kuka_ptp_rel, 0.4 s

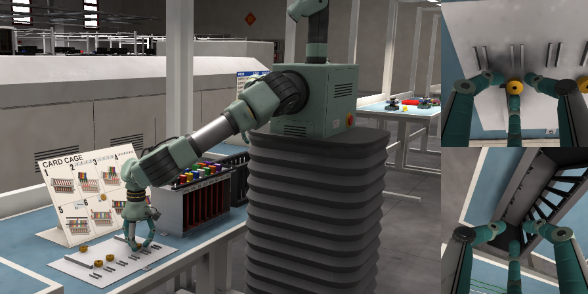R joints 108 63 -120 102 -111 88 -168, 466 -390 250, 1 1 -100, 100 -1 1, 30, tips 0 -23 147, 20 12 146, -20 11 147. L joints 43 50 -66 90 -146 91 127, 456 339 17, 0 0 -100, -45 89 0, 35, tips 0 25 147, 22 -13 146, -22 -12 147. Torso joints 455. Base. Camera -562 1376 627, 55 -81 -20, -83 -56 2

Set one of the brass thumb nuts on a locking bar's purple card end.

R: GRIP(30.2)
L: GRIP(24.2)
L: SET_thumb({thumb_x 0.0, thumb_y -4.9, thumb_z 0.0})
L: SET_index({index_x -4.4, index_y 2.1, index_z -0.1})
L: SET_middle({middle_x 4.9, middle_y 2.9, middle_z 0.0})
